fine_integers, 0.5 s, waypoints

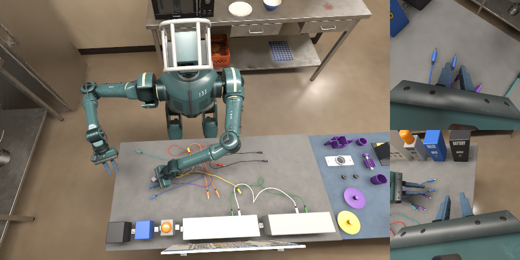R 412 -412 176, 61 19 -77, 29 -96 0, 23. L 460 -229 48, 19 -62 -76, -95 -31 2, 22. Base. Camera 703 8 1159, -45 1 -89, 6 100 -2
41228,-41241,17567,-28289,-4203,-10228,2251,45956,-22930,4807,21214,-15204,7629,2205,0,0,0

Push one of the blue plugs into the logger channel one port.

41227,-41230,17576,-28285,-4206,-10231,2251,46823,-25017,1490,21164,-15262,7632,2205,-8,3,-1
